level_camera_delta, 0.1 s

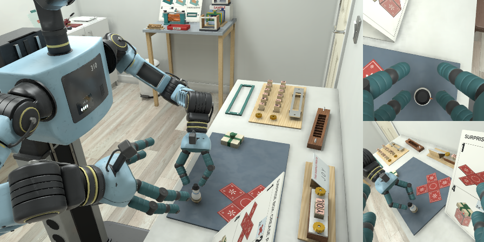R -65 378 441, 68 42 60, 49 35 -80, 112, tips 19 -66 131, 19 66 131, -19 66 131, -19 -66 131. L -2 587 653, -11 79 -61, -98 0 18, 29, tips 19 22 131, 19 -22 131, -19 -22 131, -19 22 131. Base. Camera 1489, -3 51 86, 100 6 0

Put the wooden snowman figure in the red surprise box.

R500500500 L500510500500500500501t500500500i500499500m500499500r500501500 B500500500
